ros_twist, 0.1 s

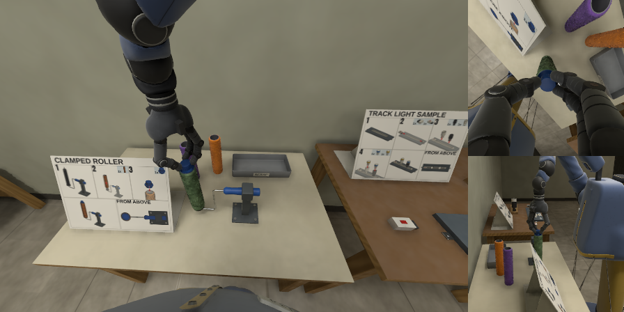R 434 214 1052, 0 0 -100, 85 -52 0, 18, tips 0 -20 175, 15 17 176, -15 23 178. Camera 137 12 1387, 71 11 -69, 16 -99 0

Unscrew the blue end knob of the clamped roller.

twist: {linear: {x: 0.000, y: 0.000, z: 0.000}, angular: {x: 0.00, y: 0.01, z: 1.86}}
gripper: {position: 0.003}
thumb: {thumb_x: 0.000, thumb_y: 0.000, thumb_z: 0.000}
index: {index_x: 0.000, index_y: 0.000, index_z: 0.000}
middle: {middle_x: 0.000, middle_y: 0.000, middle_z: 0.000}
